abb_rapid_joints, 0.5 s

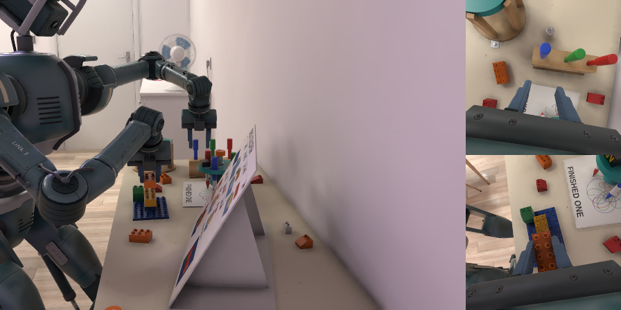R joints 57 15 -66 110 -100 83 -29, 314 91 105, -23 50 -84, 91 42 0, 31. L joints 124 75 -129 120 84 -98 -29, 347 410 131, -11 32 -94, 95 33 0, 45. Torso joints 317. Base. Camera 831 -1033 473, -24 94 -24, 97 25 2
T_ROB_R: MoveAbsJ [57.1,14.8,-66.2,110.1,-100.4,83.3,-29.1], vmax, fine, tool0;
T_ROB_R: g_MoveTo 30.5;
T_ROB_L: MoveAbsJ [124.1,75.2,-129.2,120.0,84.3,-98.1,-29.2], vmax, fine, tool0;
T_ROB_L: g_MoveTo 44.5;
Set_torso [316.7];
Set_base [0.0,0.0,0.0];

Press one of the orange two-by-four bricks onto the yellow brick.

T_ROB_R: MoveAbsJ [56.4,13.3,-67.9,108.4,-101.4,82.4,-30.8], vmax, fine, tool0;
T_ROB_R: g_MoveTo 0.1;
Set_base [-0.1,-0.1,0.0];
